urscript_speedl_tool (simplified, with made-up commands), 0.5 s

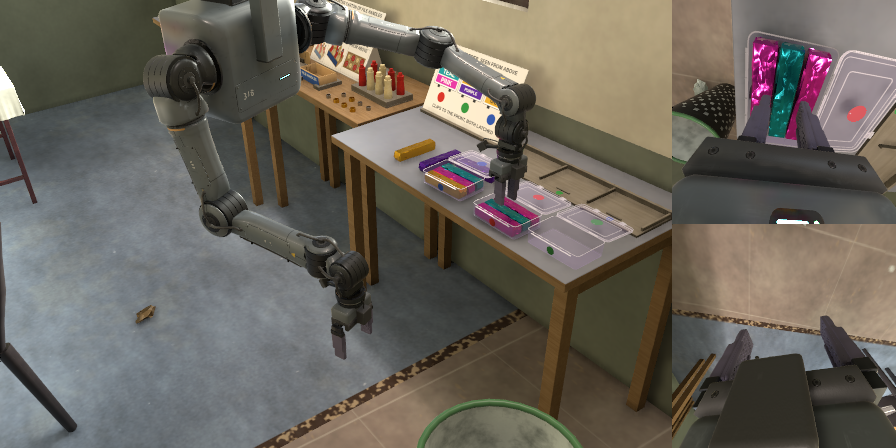R -30 1105 1208, 0 100 0, -61 0 -80, 94. L 409 981 1623, 0 100 0, 85 0 53, 36. Base. Camera 1857, -4 54 84, 100 6 0

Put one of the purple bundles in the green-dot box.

right: speedl(in_tool([0.000, 0.000, 0.000, 0.00, 0.00, 0.00]), a=5)
right: rq_move(0)
left: speedl(in_tool([0.123, 0.019, -0.035, -0.05, -0.05, -0.49]), a=5)
left: rq_move(143)
set_base([0.000, 0.000, 0.000])
